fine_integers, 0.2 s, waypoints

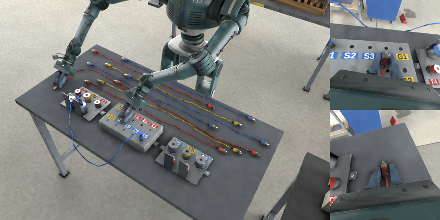R 550 -514 16, 77 1 -64, 2 -100 1, 26. L 560 -39 65, 75 -15 -64, -20 -98 -1, 26. Base. Camera 1171 571 1069, -57 -35 -74, -55 83 3
55022,-51423,1636,-28466,-379,-13264,2569,55957,-3887,6546,27613,-2807,12954,2584,0,0,0

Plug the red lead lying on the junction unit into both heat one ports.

55022,-51422,1537,-28477,-367,-13255,0,55937,-3880,6357,27656,-2690,12974,0,1,-2,1
